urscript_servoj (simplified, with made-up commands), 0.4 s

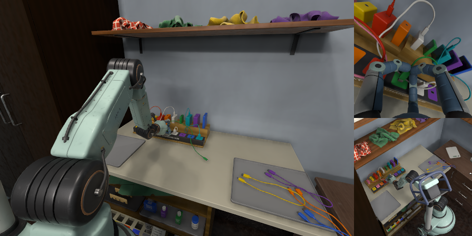R joints -16 52 102 24 -52 71, 703 120 86, 95 -6 -31, -2 -99 14, 4, tips 0 -14 133, 0 2 133, -12 7 132. Torso joints 309. Base. Camera -149 -291 551, 85 35 -40, 38 -93 0
servoj([-0.2715, 0.9004, 1.7748, 0.4166, -0.9125, 1.2368])
rq_move(249)
set_thumb([0.000, -0.014, 0.133])
set_index([0.000, 0.002, 0.133])
set_middle([-0.012, 0.007, 0.132])
set_torso([0.309])
set_base([0.000, 0.000, 0.0000])

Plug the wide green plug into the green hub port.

servoj([-0.2716, 0.8994, 1.7753, 0.4169, -0.9120, 1.2356])
rq_move(255)
set_thumb([0.000, -0.010, 0.130])
set_index([-0.004, -0.002, 0.128])
set_middle([-0.008, 0.005, 0.129])
